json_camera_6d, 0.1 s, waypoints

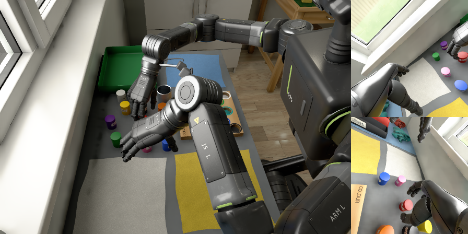R -97 -15 843, 0 67 74, -49 65 -58, 54, tips 15 13 124, 24 81 125, 6 82 125, -10 40 66, -22 39 60. L -61 80 618, 0 67 74, 100 -1 1, 96, tips 15 12 123, 21 -106 124, 4 -106 125, -13 -107 122, -28 -104 102. Base. Camera 687, 0 -67 -74
{"right": {"position": [-0.097, -0.015, 0.843], "rotation": [0.873, 0.360, -0.330, -0.488, 0.648, -0.585], "gripper": 0.054, "thumb": [0.015, 0.013, 0.124], "index": [0.024, 0.081, 0.125], "middle": [0.006, 0.082, 0.125], "ring": [-0.010, 0.040, 0.066], "little": [-0.022, 0.039, 0.060]}, "left": {"position": [-0.061, 0.080, 0.618], "rotation": [-0.015, -0.738, 0.675, 1.000, -0.010, 0.011], "gripper": 0.096, "thumb": [0.015, 0.012, 0.123], "index": [0.021, -0.106, 0.124], "middle": [0.004, -0.106, 0.125], "ring": [-0.013, -0.107, 0.122], "little": [-0.028, -0.104, 0.102]}, "base": [0.000, 0.000, 0.000]}

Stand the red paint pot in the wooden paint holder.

{"right": {"position": [-0.114, -0.016, 0.843], "rotation": [0.871, 0.366, -0.327, -0.491, 0.643, -0.587], "gripper": 0.054, "thumb": [0.015, 0.012, 0.124], "index": [0.024, 0.081, 0.125], "middle": [0.006, 0.082, 0.125], "ring": [-0.010, 0.040, 0.066], "little": [-0.021, 0.039, 0.060]}, "left": {"position": [-0.061, 0.079, 0.618], "rotation": [-0.015, -0.738, 0.675, 1.000, -0.010, 0.011], "gripper": 0.096, "thumb": [0.015, 0.012, 0.123], "index": [0.021, -0.106, 0.124], "middle": [0.004, -0.106, 0.125], "ring": [-0.013, -0.107, 0.122], "little": [-0.028, -0.104, 0.102]}, "base": [0.000, 0.000, 0.000]}
